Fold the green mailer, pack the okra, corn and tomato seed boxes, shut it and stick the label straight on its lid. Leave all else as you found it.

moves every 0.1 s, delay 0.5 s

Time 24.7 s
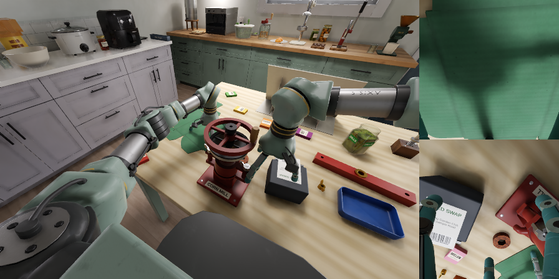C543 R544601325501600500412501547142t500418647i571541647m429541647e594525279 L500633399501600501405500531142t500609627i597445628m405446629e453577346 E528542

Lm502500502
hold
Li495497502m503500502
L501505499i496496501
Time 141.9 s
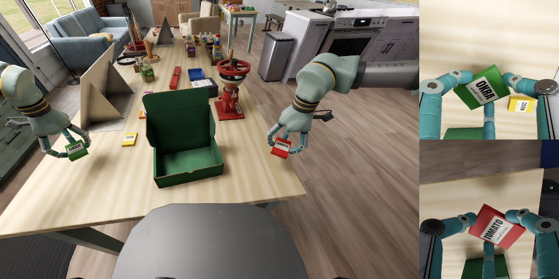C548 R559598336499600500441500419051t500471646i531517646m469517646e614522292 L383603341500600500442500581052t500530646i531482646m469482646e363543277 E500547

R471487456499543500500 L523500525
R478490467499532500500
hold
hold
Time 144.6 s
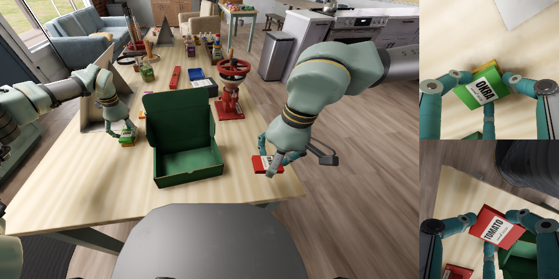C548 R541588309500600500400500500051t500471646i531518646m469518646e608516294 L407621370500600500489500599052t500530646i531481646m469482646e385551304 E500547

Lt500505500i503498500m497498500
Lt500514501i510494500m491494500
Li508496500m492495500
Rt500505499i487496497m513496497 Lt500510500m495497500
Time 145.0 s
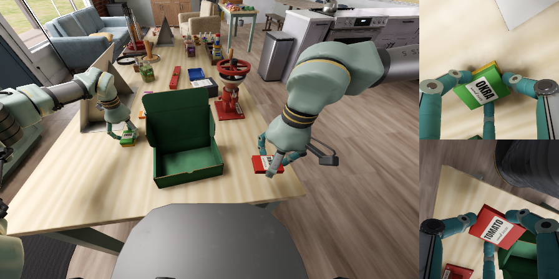C548 R541588309500600500400500500051t500471646i531518646m469518646e608516294 L407622370500600500489500599055t500531646i532481647m467481647e385551304 E500547

hold
hold
hold
hold
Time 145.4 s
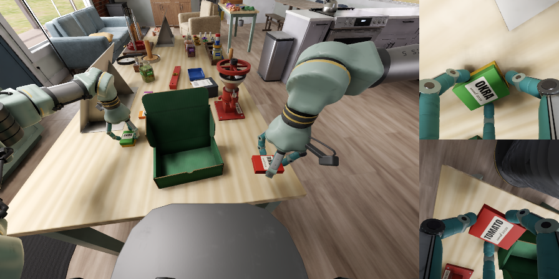C548 R541588309500600500400500500051t500471646i531518646m469518646e608516294 L407622370500600500489500599071t500541647i538477647m461477647e385551304 E500547

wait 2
L501502498
L501505498
L501509498
L500509499t500496500i497502500m503502500
L500507499t500495500i496503500m504503500
L500504499t500495500i496503500m504503500
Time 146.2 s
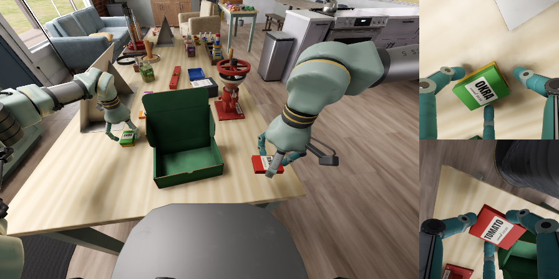C548 R541588309500600500400500500051t500471646i531518646m469518646e608516294 L407622370500600500489500599080t500548647i541476647m459476647e385551304 E500547

Lt500495500i496503500m504503500
L501500499t500495500i496502500m505503500
Lt500495500i495502500m505503500
Lt500495500i495502500m505503500
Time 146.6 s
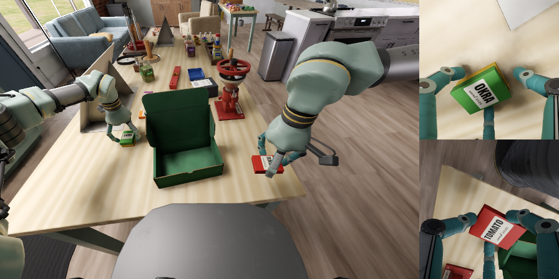C548 R541588309500600500400500500051t500471646i531518646m469518646e608516294 L407625370500600500489500599077t500546647i540476647m460476647e385553304 E500547

Lt500495500i495503500m505503500
Lt500495500i495503500m505503500
Lt500495500i500500499m501500500
Lt500495500i500499499m500499499
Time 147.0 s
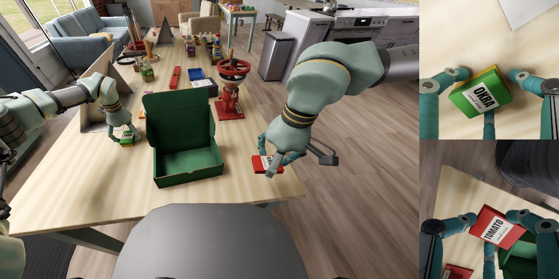C548 R541588309500600500400500500051t500471646i531518646m469518646e608516294 L407626370500600500489500599065t500540647i536480647m465480647e385553304 E500547

Lt500498499i495502498m506502498
Lt500496499i489506498m511506497
Lt500494497i485509496m515508495
Lt500493498i486507497m514507496
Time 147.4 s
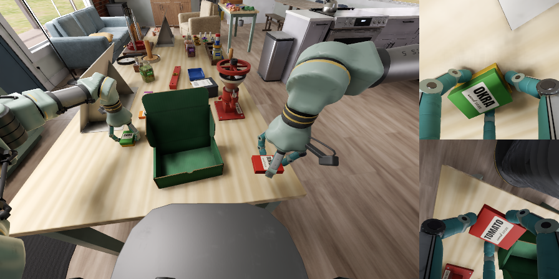C548 R541588309500600500400500500051t500471646i531518646m469518646e608516294 L407626370500600500489500599056t500534647i533482647m468482647e385553304 E500547

Li487505497
Lm513505497
hold
hold
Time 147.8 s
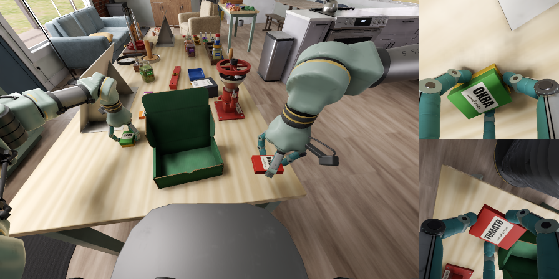C548 R541588309500600500400500500051t500471646i531518646m469518646e608516294 L407626370500600500489500599053t500532646i532482646m469483647e385553304 E500547

hold
L501498499
hold
hold
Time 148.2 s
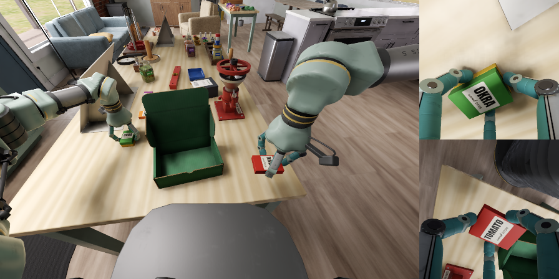C548 R541588309500600500400500500051t500471646i531518646m469518646e608516294 L407626370500600500489500599052t500532646i532483646m469484646e385553304 E500547

L501492499
L501485499
L501473499i486504496m514504496
L500461498
L500443499
L500429499500498500500
L501419499500491500500
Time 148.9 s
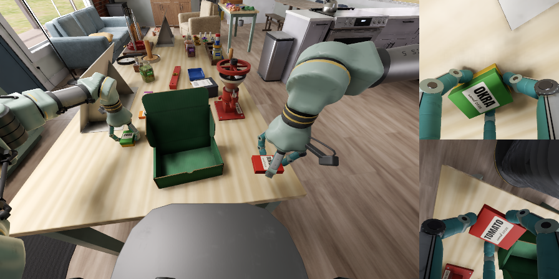C548 R541588309500600500400500500051t500471646i531518646m469518646e608516294 L407625370500600500489500599052t500532646i532483646m469484647e385553304 E500547

L501416498500482500500
L501415498500475500500
L501414498500472500500
L503415496500471500500
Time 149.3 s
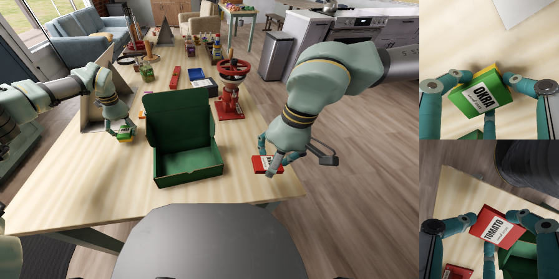C548 R541588309500600500400500500051t500471646i531518646m469518646e608516294 L407613370500600500489500599052t500531646i532482646m469483647e385544303 E500547

Rt500504498i486496496m514496496 L507417491500470500500
L518429477500470500500
L529445462500470500500
Rt500504499i487497496m513497496 L540467448499470500500
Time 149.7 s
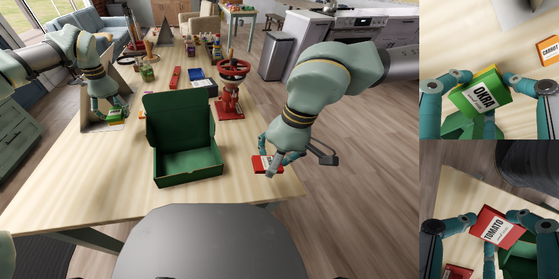C548 R541588309500600500400500500051t500471646i531518646m469518646e608516294 L407587370500600500471500596052t500531646i532482646m469483647e388530302 E500547

Ri487497497m513497497 L546486439499470500500
L550499435499470500500
L552505433500471500500
L553507433500471500500
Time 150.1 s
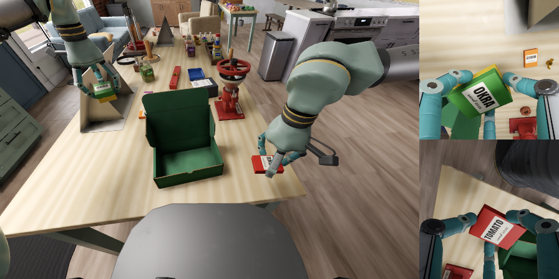C548 R541588309500600500400500500051t500471645i531518646m469518646e608516294 L410563367500600500442500582052t500531646i532482646m469483647e391518299 E500547

Ri487496496 L553508432499470500500
L553508432499470499500
L552508432499470499500i486504497m514503496
L552508433500470499500
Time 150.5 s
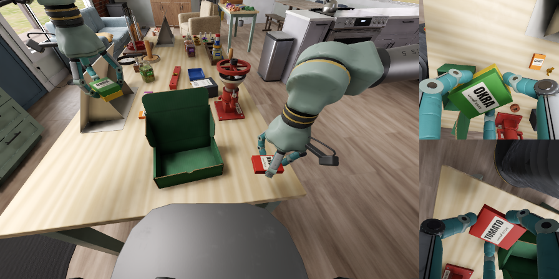C548 R541588309500600500400500500051t500471645i531519646m469519646e608516295 L424558349500600500419500559052t500531646i531482646m469483647e384517293 E500547

L549507436499472499500
L537505453499479499500
L521503472
R500499499 L509501488
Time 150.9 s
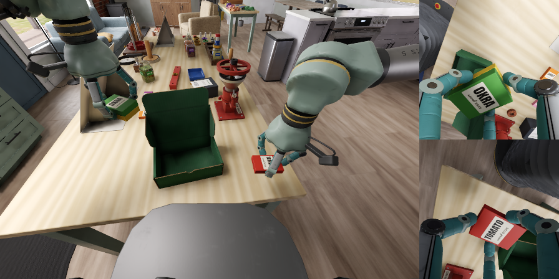C548 R541588309500600500400500500051t500471646i531519646m469519646e608516295 L440560329499600501405499530052t500531646i531482646m469483647e383521294 E500547

hold
hold
hold
L509516509500496500500
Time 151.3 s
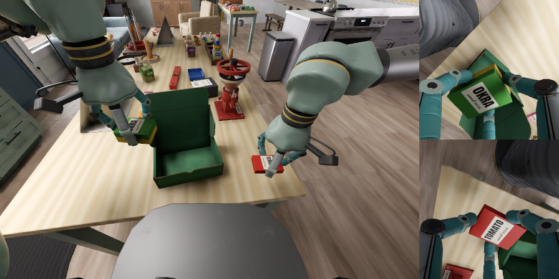C548 R541588309500600500400500500051t500471646i531519646m469519646e608516295 L454563311499600501400499502052t500531646i532482647m469482647e389524300 E500547

L518533520500491500500
L526548529500488500500
Rm513496496 L529553533500486500500
L529554533501486500500t500495498i485503496
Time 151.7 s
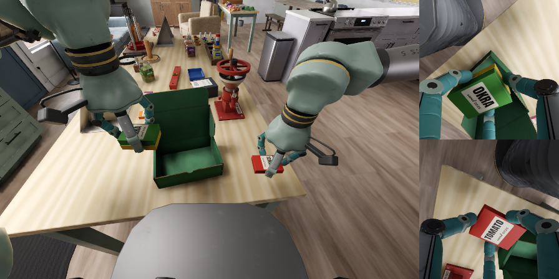C548 R541588309500600500400500500051t500471646i531519646m469519646e608516295 L455563309500600500400500500052t500531646i532482647m469482647e389524301 E500547

L529555532501486500500
Ri488497497 L527556530501489500500
L524559528
Ri487496497 L518562524
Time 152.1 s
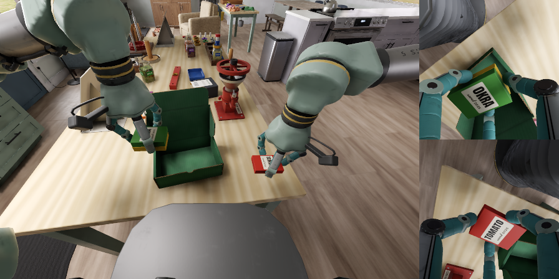C548 R541588309500600500400500500051t500471646i531519646m469519646e608516295 L460573316500600499400500491052t500531646i532482647m469482647e394532308 E500547

L513564519
L507562512
L503557507
L500548504
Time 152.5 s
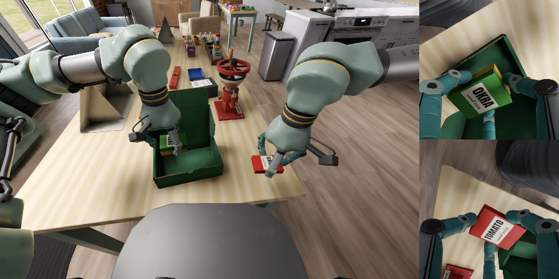C548 R541588309500600500400500500051t500471646i531519646m469519646e608516295 L469590326500600500403499477052t500530646i531481647m469482647e402543314 E500547

L499538502
L499527501
L499518500t500497499i489504497m511503497
L499510499t500499499i496501499m504501499
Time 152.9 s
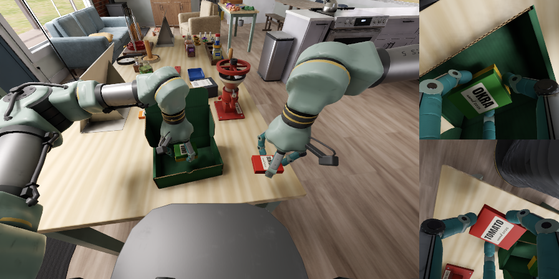C548 R541588309500600500400500500051t500471646i531519646m469519646e608516294 L474611332499600500403499476052t500530645i531481647m469482647e406556316 E500547

Rt500503499 Lt500501500i501500500m499500500
Lt500502500i502499500m498499500
Lt500503500i503498500m498498500
Lt500504500i503497500m497498500
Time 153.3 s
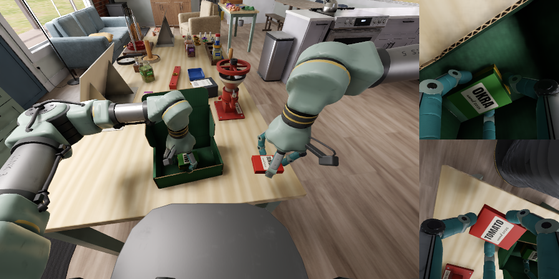C548 R541588309500600500400500500051t500471646i531519646m469519646e608516294 L474623333500600500403500476052t500530645i531481647m469482647e406564316 E500547

Lt500513501i509495500m491494500
Lt500513501i506497500m493496500
hold
hold
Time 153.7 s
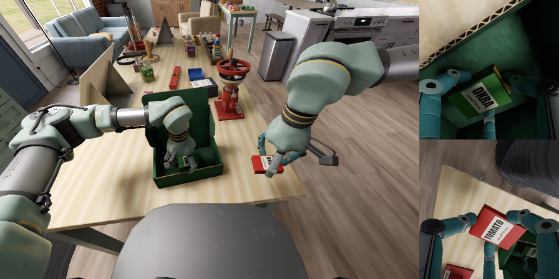C548 R541588309500600500400500500051t500471646i531519646m469518646e608516294 L473625333500600500403500476057t500532645i533480647m467481647e406565316 E500547

hold
Lt500501500
L500497499
L500491499
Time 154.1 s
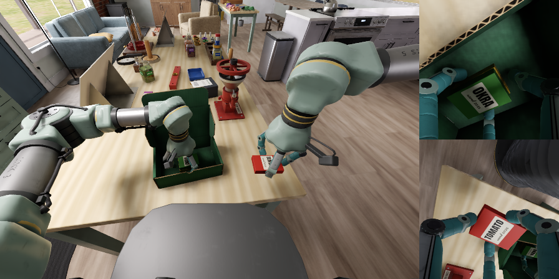C548 R541588309500600500400500500051t500471646i531519646m469518646e608516294 L473625333500600500403500476076t500545646i540476647m460477647e406565316 E500547

R496499500 L500481500t500496500i497503500m504502500
R480502507500497500500e480497515 L501462502t500488500i490507500m510506500
R461505514500493500500e461497529 L502446504500501499500t500488500i490506500m510506500
R445508521500489500500e446498538 L502439503503506494500t500488500i489506500m511506500
R436510523500488500500e438502541 L499442499505512487500t500489500i489506500m511506500
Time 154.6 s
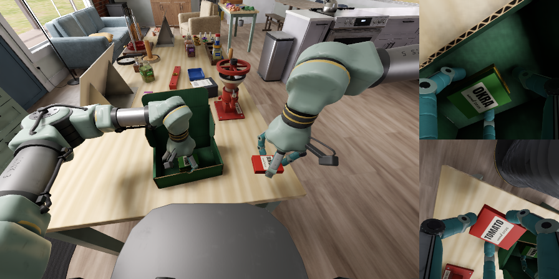C548 R541588309500600500400500500051t500471646i531519646m469518646e608516295 L473624333500600500403500476078t500547646i540476647m459476647e406564316 E500547

R434510524501487501500e436504537 L493454489510520480500t500497500i495503499m504503499
R433510523501487501500 L487466479514525475500t500498500i497502500m502502500
R434510524501489501500 L482477471518528472500t500498499i497502499m502502499
R434510524500491500500 L479485466521529472500t500494498i493504498m507504498
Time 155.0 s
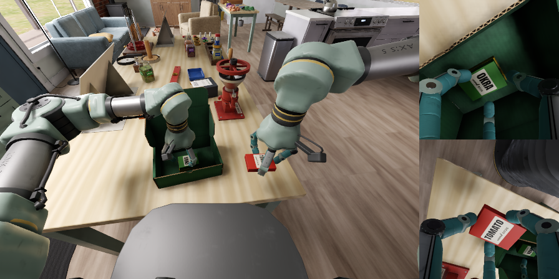C548 R532590313500600500400500494051t500471646i531519646m469518646e599515301 L474611334501600501403501477054t500534647i531482647m469482647e405556317 E500547

R435510524 L476489466524528472500t500499500i499501500m501500500
R436511524 L474492467527528473500t500497500i496502499m504502499
R439518523501499501500 L471496473529526474500t500501501i502499501m499499501
R445525522 L468500480530524475500t500499500i497501500m503502500
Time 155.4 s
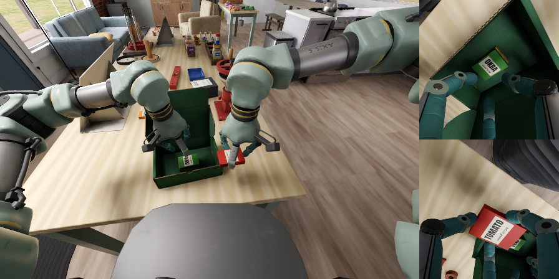C548 R511593321500600500402500481051t500471646i531519646m469518646e579516312 L472599330526596510403526502042t500529646i525486647m474486646e391556308 E500547

R460533518 L468505490530521477500t500501501i502499501m499499501
R476537513 L470509497530517479500
R489537509 L476514503524512484500
R496533505i486496496 L484520505516506490500
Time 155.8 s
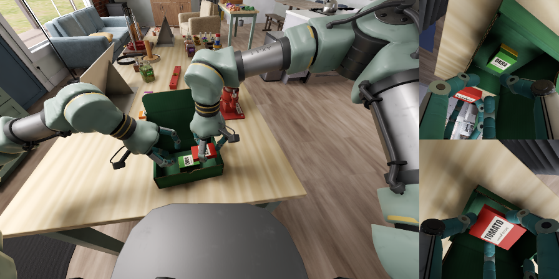C548 R491597329501600499403501476051t500471646i531519646m469518646e559520318 L466596321557579521421547540033t500525646i521488646m478488646e369567284 E500547

R499527503 L491518505
R500520501i487496496m512497497
R501513500t500501500i494498499m506498499 L499505500
Rt500499500i501500500m500500501 L501501499
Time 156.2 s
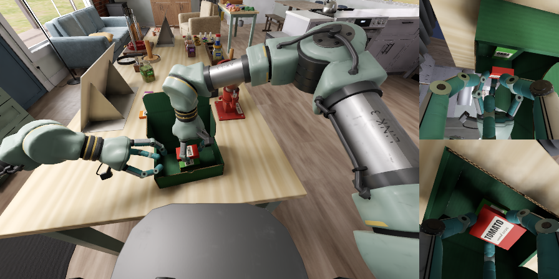C548 R481608334500600500403500476051t500471646i531519646m469518646e548529321 L457598318579555527444546569036t500526647i522487647m478487646e357568258 E500547

Rt500498500i501501500m499501500
Rt500497500i502502500m498502500
Rt500496500i503502500m497502499
Rt500489500i507505500m493504499
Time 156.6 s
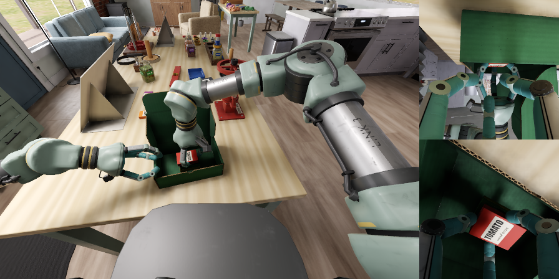C548 R480616335500600500403500476052t500471646i531519646m469519646e546534322 L454603320582550529447544573036t500527647i522487647m478487646e356569254 E500547

Rt500486501i509505500m491505500
Ri505503500m495503500
hold
Rt500498500
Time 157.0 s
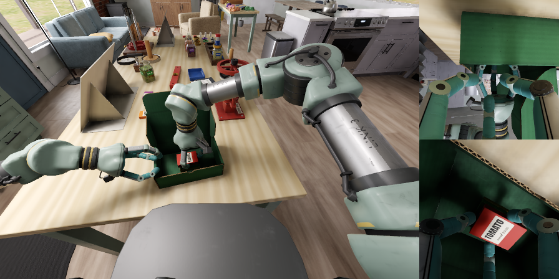C548 R480617335500600500403500476058t500468646i534520646m466520647e546535323 L454603320582550529447544573036t500527647i522487647m478487646e356569254 E500547

Rt500499500i500499500
Rt500499500
R501494499
R501486499t500501500m500499500
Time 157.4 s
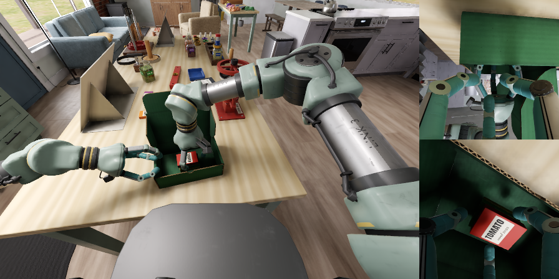C548 R480617335500600500403500476078t500454647i541524646m459524646e547535323 L454603320581550529447544573036t500527647i522487647m478487646e356569254 E500547

R501470498t500510500i492496500m508495500
R501452496t500512500i490494500m510494500
R501441494499492504500t500512500i490494500m510494500
R501439494498481510500t500513500i490494500m510494500
R502442495498470516500t500513500i490494500m510494500
R502446496500464521500t500506500i490494500m510494500
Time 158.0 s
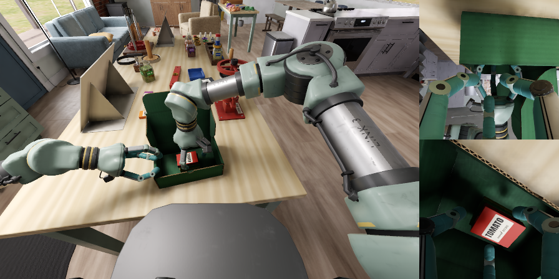C548 R481614335500600500403500476074t500456647i540523646m461523646e547533322 L454603320582550529447544573036t500527647i522487647m478487646e356569254 E500547

R502447497502461523500t500504500i496498500m504498500
R501448497504461524500i496498500m504498500
R500448497506461525500t500505499i496498499m503498499
R500449496508462525500t500501500i498499500m502499500
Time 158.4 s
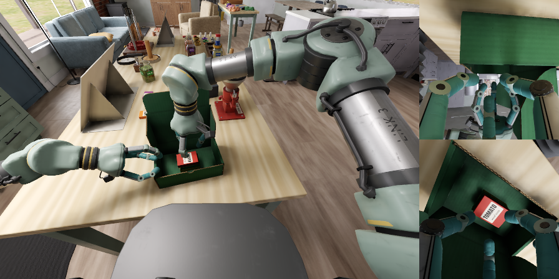C548 R480596334492600498408492462043t500473647i527515647m473515646e553524320 L454603320582550529447544573036t500527647i522487647m478487646e356569254 E500547

R500449496511462526500
R501449497513463527500
R499449499515465527500
R497451503517466528500
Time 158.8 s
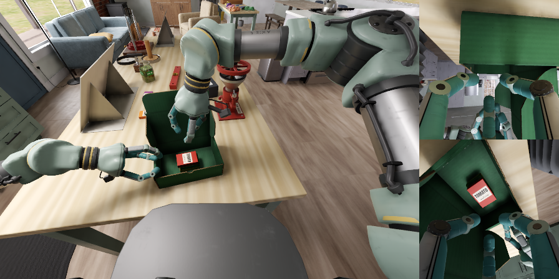C548 R479580333469595493436474428031t500477647i521512647m479512646e566523318 L454603320581550529447544573036t500527647i522487647m478487646e356569254 E500547

R491457511519468528500
R484467522521470529500
R478478532518476524500
R473488538513483517500
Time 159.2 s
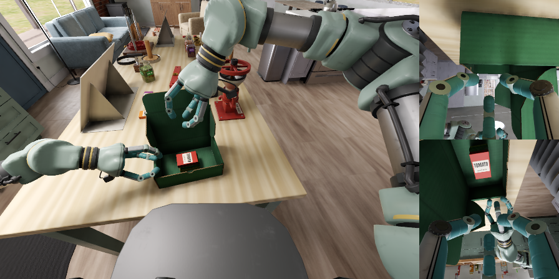C548 R478564332448584487478472407030t500477647i520512647m480512646e575526317 L454603320581550529447544573036t500527647i522487647m478487646e356569254 E500547

R474497537508491510500
R478506529
R486509519
hold
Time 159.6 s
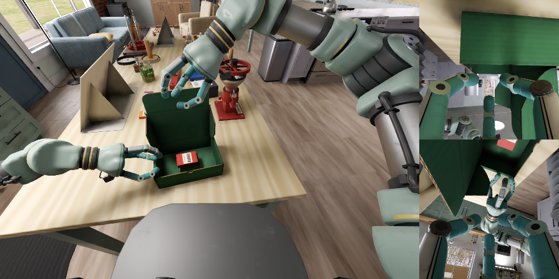C548 R473552337430569482516491402030t500477647i520512647m480512646e576533319 L454603320581550529447544573036t500527647i522487647m478487646e356569254 E500547

hold
hold
R501499499
hold
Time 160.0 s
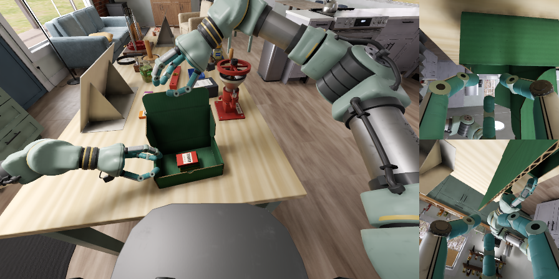C548 R466553348426564481524499403030t500477647i520512647m480512646e566536322 L454603320582550529447544573036t500527647i522487647m478487646e356569254 E500547

hold
R499505498 L501501499
R496514496501499500500t500501500i499500500 L501505499
R495521495t500506500i496498500m504498500 L501509499
R496522496 L501512499
R498518497t500506500i496497500m504498500 L501513499
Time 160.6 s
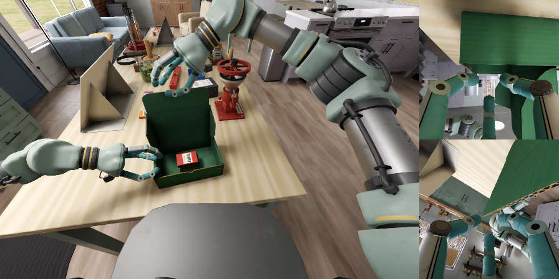C548 R465554349426564481524499403030t500477647i520512647m480512646e565537322 L454603320581550529447544573036t500527647i522487647m478487646e356569254 E500547

R500512498t500506500i496497500m504497500 L502512499
R501507498t500506500i496497500m504497500 L502510498
Rt500506500i495497500m504497500
R501501500t500506500i495498500m504498500 Li503503500
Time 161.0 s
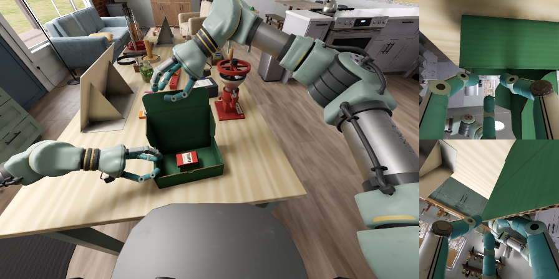C548 R464559348426565481525500403023t500482647i518510647m483510647e565540323 L454605320582550529447544573036t500527647i522487647m478487646e356570254 E500547

R501500500t500506500i495498500m504498500 Lt500504501
R502501496507500503500t500500499i499499500m505497500
R503502490517500507500m505496499 Lt500505501i504504501
R505503485527500511500m506496499 Lt500506501i505505501
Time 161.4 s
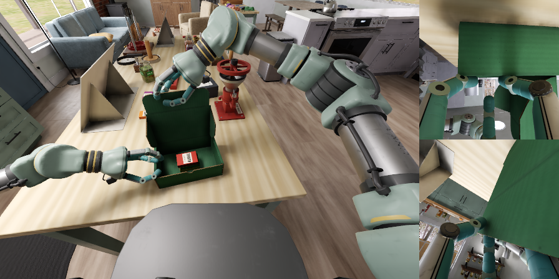C548 R463562348426564481525500403012t500489647i513507647m487507647e565542323 L454607321582550530447542574034t500524646i521484646m478487646e356571254 E500547

R506504483532499513500t500508497i494496497m505496497 Lt500506502
R506505483533498514500t500516492i484490490m513492491 Lt500507502i506506501
R505507484533498514500t500523486i476485482m520488483
R505509486531497514500t500524485i478483481m522487482 Lt500507502i507506501
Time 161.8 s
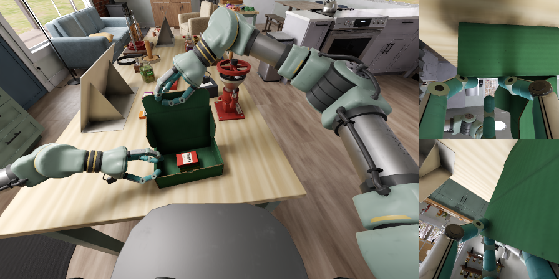C548 R463563348425564485525506403007t500489647i510507647m491506647e568543323 L454607321582550530448542574034t500524646i520484646m478487646e356571254 E500547

R505511488530497513500t500523486i479484482m523486481 Li507507501
R504513490528496512500 Lt500507502i508507501
R503516493527497511500t500522486 Lt500507503i508507502
R502519496525497509500t500523486 Lt500507503i509506502
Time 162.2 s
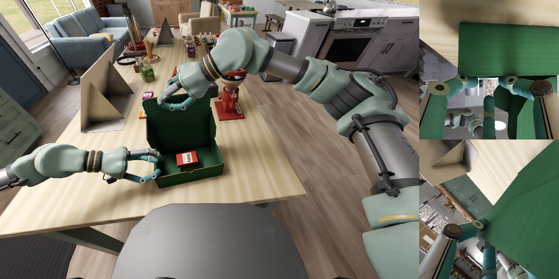C548 R464564344416554505522542412000t500491647i505506645m494504646e579549321 L454607321582550529448542574034t500525646i520485646m478487646e356571255 E500547

R501521499524498508500
R500524502522499506500 Lt500507502i509506501
R500527505520499506500 Lt500507502i510506501
R499529507518498506500
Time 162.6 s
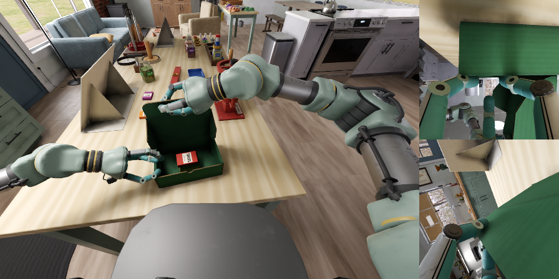C548 R465566341409538516517571432000t500490647i502506644m493502645e587557319 L454607321582550530447542574035t500526646i521486646m478487646e356571255 E500547

R499529509516497506500i482488485
R498524510516498505500e501531492 Li511506501
R498523512515501504500e497529493 Lt500508502
R497522513514503503500e495530493 Li511507500
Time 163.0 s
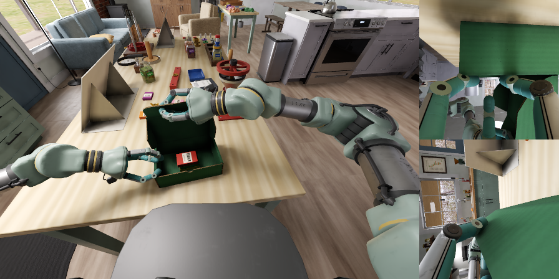C547 R465569341406526524512588454000t500488648i502503643m492500645e589567317 L454607321581550530447542574035t500526647i521487647m478487646e356571256 E500547

R497522515512504502500e492531493
R496522517511505502500e490533492 Lt500509502
R496521519509505501500e488534491 Li512507501
R496519517507505500500
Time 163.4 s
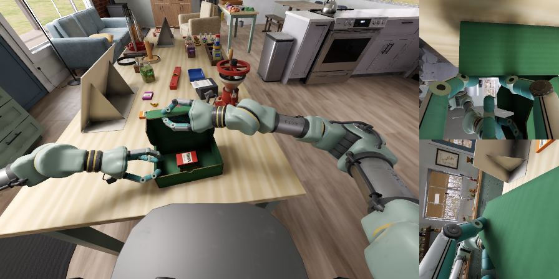C548 R465575342404515525507596472000t500489648i503502644m494503645e589577314 L454607321581550530447543573035t500526646i521486647m478487646e356571255 E500547

R498514512i479489483
R501506500502500500500 Li513507501
R505498486501495500500t500524486i480489484m520486483e509498497 Lt500509503
R508492475501493500500t500512494i489495493m510492493
